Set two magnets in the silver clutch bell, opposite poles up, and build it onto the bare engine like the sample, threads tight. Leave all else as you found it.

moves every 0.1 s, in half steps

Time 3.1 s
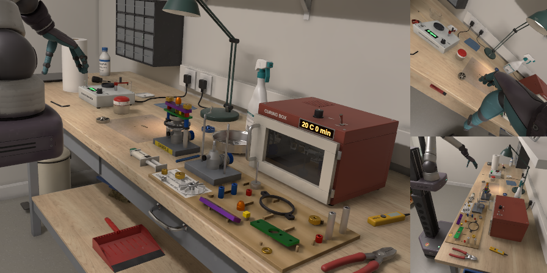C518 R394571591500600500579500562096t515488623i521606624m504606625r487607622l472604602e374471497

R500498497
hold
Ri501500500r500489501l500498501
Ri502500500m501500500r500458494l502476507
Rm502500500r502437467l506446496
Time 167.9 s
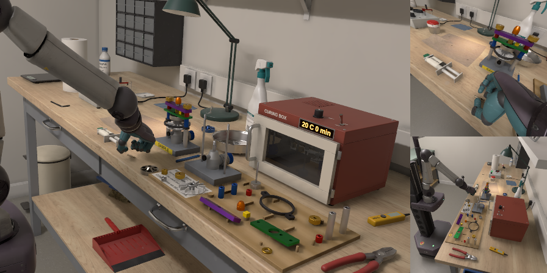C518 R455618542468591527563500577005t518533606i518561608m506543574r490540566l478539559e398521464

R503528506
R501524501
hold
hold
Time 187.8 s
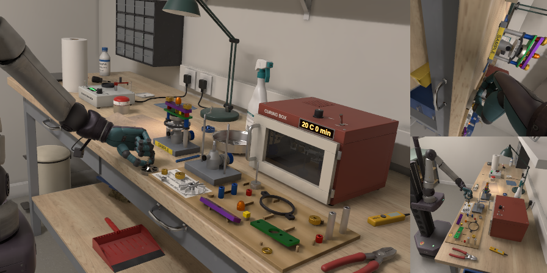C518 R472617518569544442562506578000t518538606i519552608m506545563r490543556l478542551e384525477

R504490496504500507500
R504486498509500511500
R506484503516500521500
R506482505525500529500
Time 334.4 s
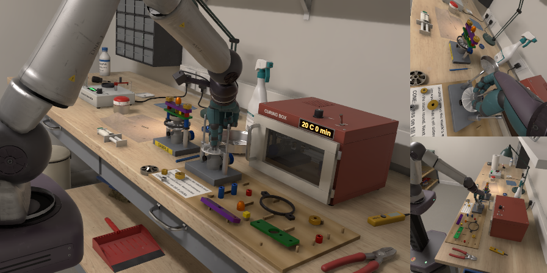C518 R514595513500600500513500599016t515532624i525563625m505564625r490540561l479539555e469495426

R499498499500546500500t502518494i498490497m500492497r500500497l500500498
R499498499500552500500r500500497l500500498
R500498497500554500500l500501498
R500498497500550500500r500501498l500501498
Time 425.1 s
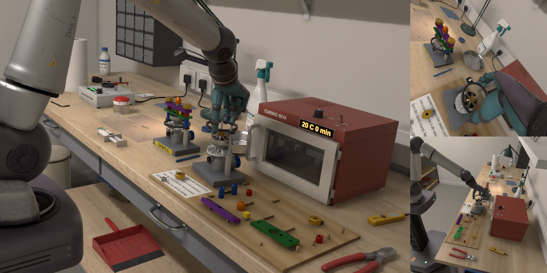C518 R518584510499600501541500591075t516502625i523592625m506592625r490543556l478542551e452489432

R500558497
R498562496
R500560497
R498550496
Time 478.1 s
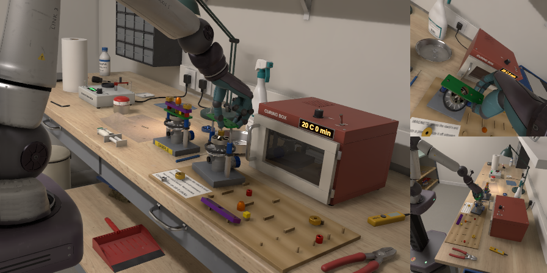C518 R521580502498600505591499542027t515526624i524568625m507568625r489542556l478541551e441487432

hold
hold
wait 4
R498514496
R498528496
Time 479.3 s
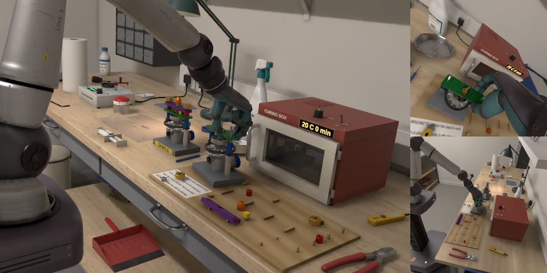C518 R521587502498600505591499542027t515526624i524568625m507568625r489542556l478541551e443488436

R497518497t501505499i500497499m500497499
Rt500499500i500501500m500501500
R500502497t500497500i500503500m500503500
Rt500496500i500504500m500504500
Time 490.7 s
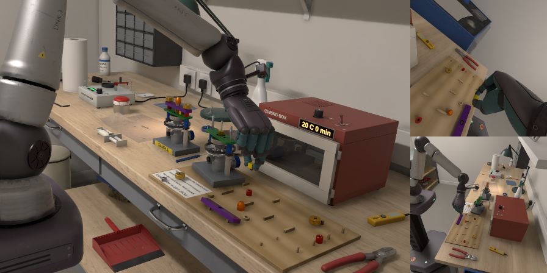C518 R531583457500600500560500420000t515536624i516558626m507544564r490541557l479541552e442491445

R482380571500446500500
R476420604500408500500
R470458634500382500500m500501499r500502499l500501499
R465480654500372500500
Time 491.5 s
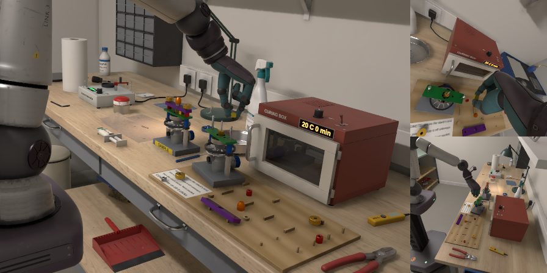C518 R522571497499600499597501523001t515536624i516558626m507546563r490543555l478542550e436486431

R485520571504438498500
R490530551503466500500
R493544531
R495550517
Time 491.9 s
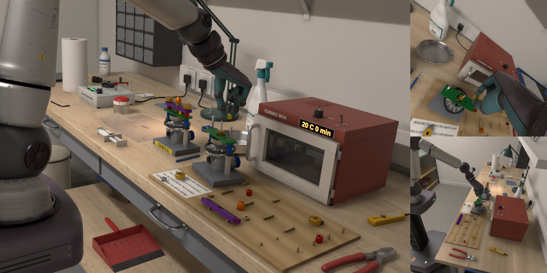C518 R520576506500600500590500543001t515536624i516558626m507546563r490543555l478542550e439487434

R497552506
R499544499
hold
R498514496
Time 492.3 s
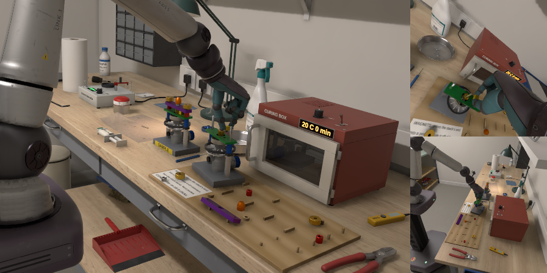C518 R520583506500600500590500543001t515536624i516558626m507546563r490543555l478542550e441488437

R500504497
hold
Rt502513496
hold
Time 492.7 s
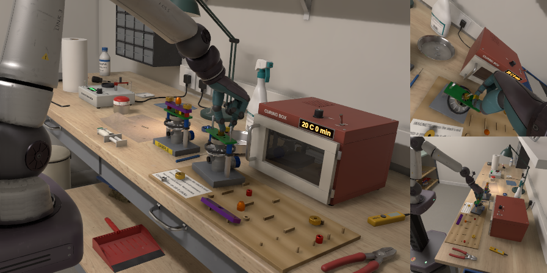C518 R520583506500600500590500543001t515536624i516558626m507546563r490543555l478542550e441488438

hold
hold
hold
R499500499490502502500
R499502501479504505500
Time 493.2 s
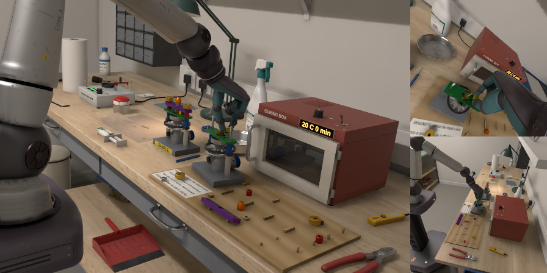C518 R520583506499600498591502542001t515536624i516558626m507546563r490543555l478542550e441488438

R497504506468506508500
R496508504464508510500
R497510503469508509500
R497510500478506506500
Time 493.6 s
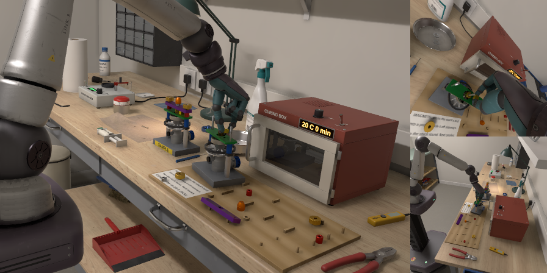C518 R520585507494598480592513537001t515536624i516558626m507546563r490543555l478542550e443491445

R499508499
hold
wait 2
R500500497
R500502497
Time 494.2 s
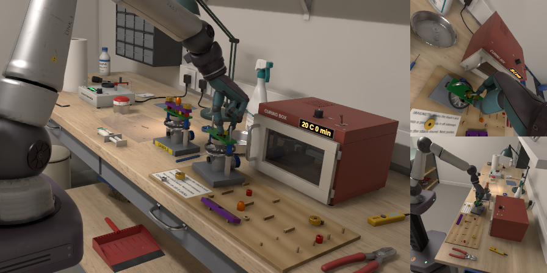C518 R519586507493597476592516536001t515536624i516558626m507546563r490543555l478542550e444492448

hold
R500502497
R500502497
hold
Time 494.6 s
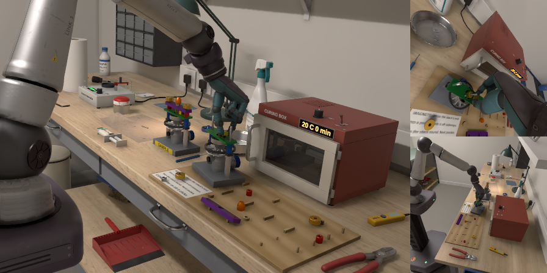C518 R520586507493597476592516536001t515536624i516558626m507546563r490543555l478542550e444492448

R500500500
hold
R501500501
hold
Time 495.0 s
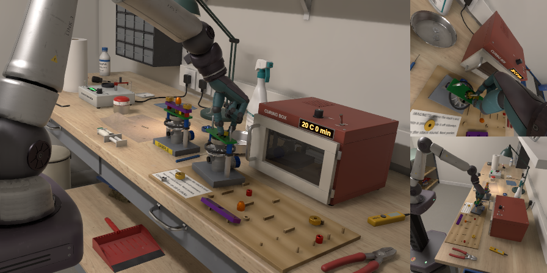C518 R520586507493597476592516536001t515536624i516558626m507546563r490543555l478542550e444492448

R500500500504500498500
R500500497508500497500
R498500493513500495500
R497500492517500494500
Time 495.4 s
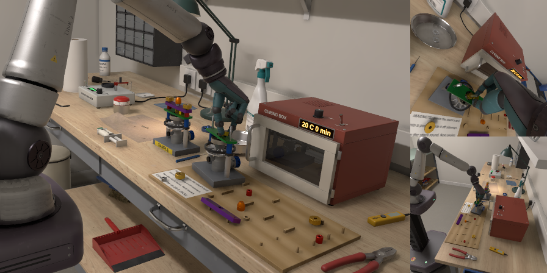C518 R520586507494598480592513536001t515536624i516557626m507546563r490543555l478542550e444492447

R497500489521500492500
R495500487524500492500
R495500487524500492500
R494500489524500492500
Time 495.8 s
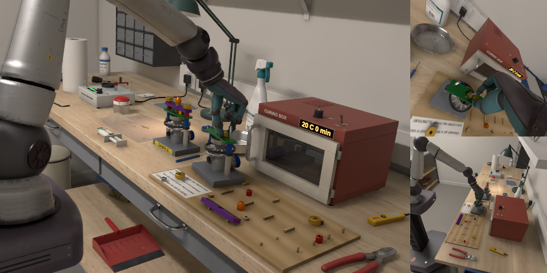C518 R520587506498600491593505537001t515536624i516557626m507546563r490543555l478542550e441490443

R497500492517500494500
hold
R498498496504500498500
hold
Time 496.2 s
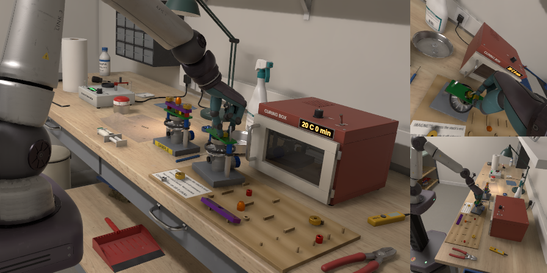C518 R519587506501600498593500538001t515536624i516558626m507546563r490543555l478542550e440489441

hold
hold
hold
hold
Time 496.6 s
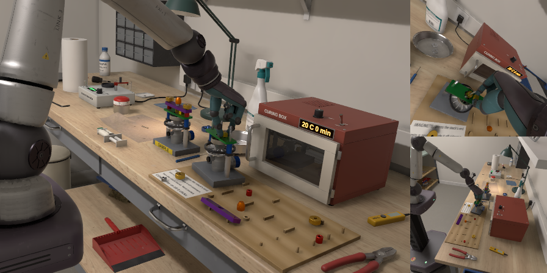C518 R519587506501600499593500538001t515536624i516558626m507546563r490543555l478542550e440489441

Rt502510497i502490496
Rt501503499i501497499
Rt500499500i500501500
Rt499497500i499503500
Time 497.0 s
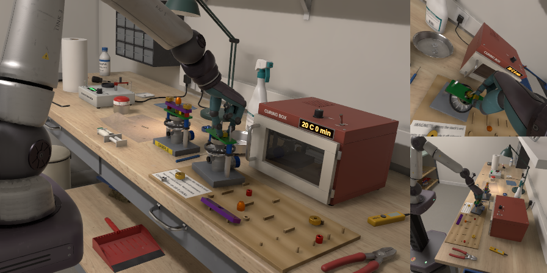C518 R519587506501600499593500538003t515535625i516559626m507546563r490543555l478542550e440489441

Rt500495500i499505500
Rt500493500i499507500m500498503r500498504l500498503
Rt500496500i499505500m500499504
Ri500502500m499500505r500498507l501498506
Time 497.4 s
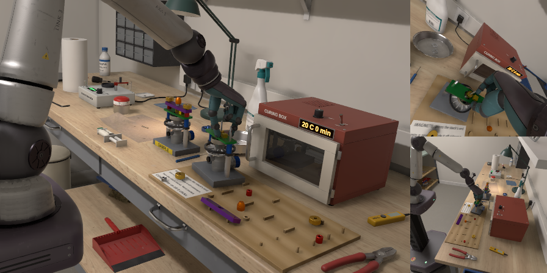C518 R519587506501600499593500538012t515528625i515565626m507544566r490542558l478540553e440489441

Rm499500503r500500504l501499503
Rm500498505r500500502
R500496497m500498505r500500502l500500502
R500480497
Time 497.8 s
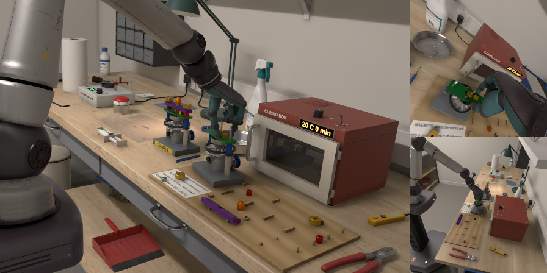C518 R519587506501600499593500538011t515528625i515566626m506543570r490541562l479539556e440489441

R503462494
R509442484500496500500m500501501r500500502l500500502
R518432473500490500500m500501501
R528436458501478501500m500501501r500499501
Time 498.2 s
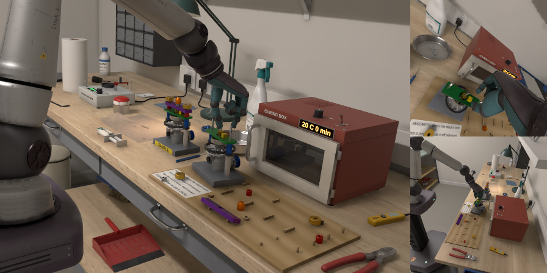C518 R520579505501600499592500539011t515528625i515566626m506543573r490541565l478539559e439487436

R534450447501468501500m500501501r500499501
R540468436501456501500l501500500
R545484432501448501500
R549502428501444501500
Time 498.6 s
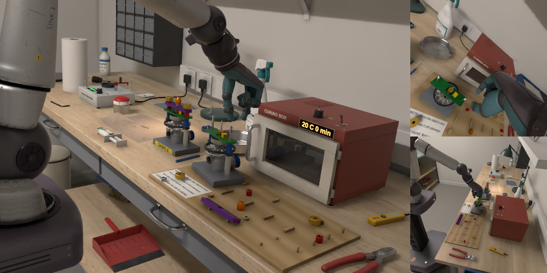C518 R526573496499600499582501557012t515528625i515566626m506544574r491540566l479539559e442486428

R550520429501444499500
R549542431504446498500
R543564436504452498500
R534592449503466500500
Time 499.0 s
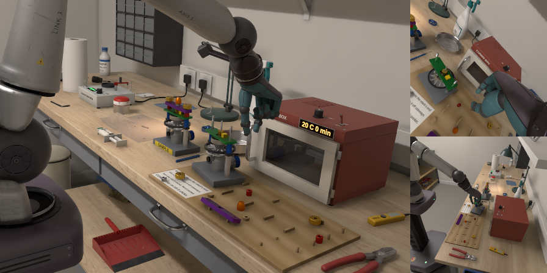C518 R533577487499600499564501577012t515528625i515566626m506544574r491540566l479539559e451487424

R520614467
R509624481
R503618491
R498594496
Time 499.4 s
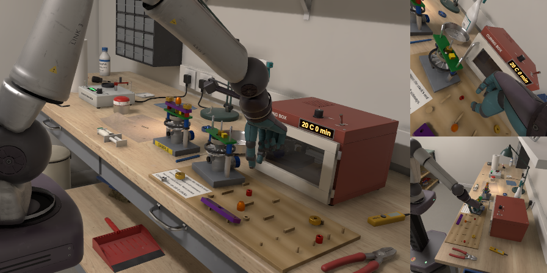C518 R537595482499600500555500583012t515528625i515566626m506544574r491540566l479539559e464492423

R497568497
R497540497
hold
hold
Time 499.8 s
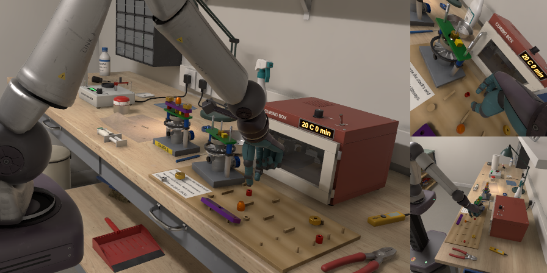C518 R537606481499600500555500584012t515528625i515566626m506544574r491540566l479539559e470494422

hold
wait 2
Rt500496501i500506501m500500504
Rt500484502i501519502m499502521
Rt500470501i504530501m498522542
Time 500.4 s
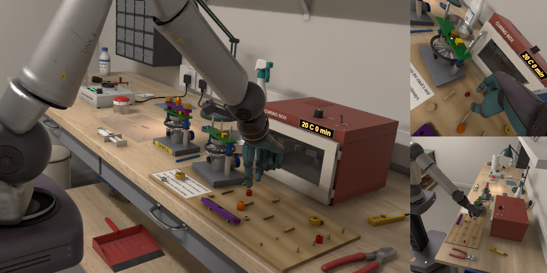C518 R537606481499600500555500584021t515523626i515574627m506543582r491540566l479539559e470495422

Rt500466498i504529498m497551544
Rt500476496i507520496m501559526
Rm502537506
Rm502517500
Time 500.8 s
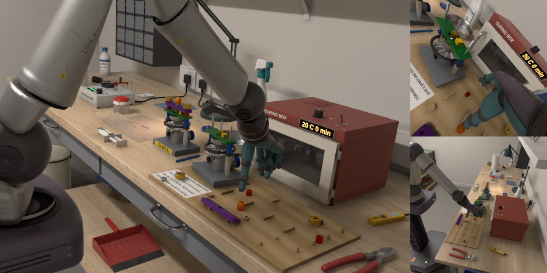C518 R537606481499600500555500584096t515489623i522603625m505601626r491540566l479539559e470495422

Rm501505500
hold
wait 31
Rt500504501i500499500m500498500
Rt500517501i500489500m500488499
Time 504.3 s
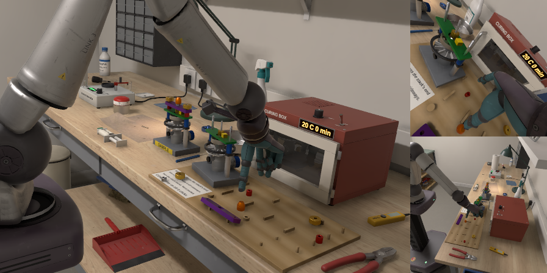C518 R537606481499600500555500584096t515491624i523600626m506604626r491540566l479539559e470495422

Rt500516501m500489500
Rt500512500i501493499m500488500
Rt500512500i501491499m500488500
Rt500514500i500489500m500488500
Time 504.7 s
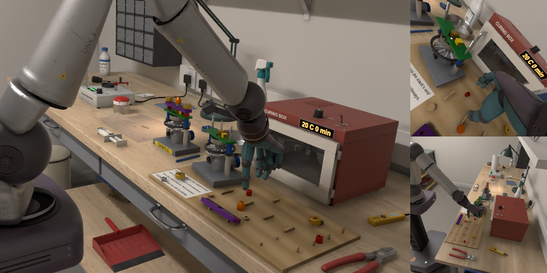C518 R537606481499600500555500584062t515510624i524587625m506587625r491540566l479539559e470495422

Rt500513500i500488500m500488500
Rt500510500i500488500m500488500
Rt500509500i500488500m500488500
Rt500508500i500488500m500488500
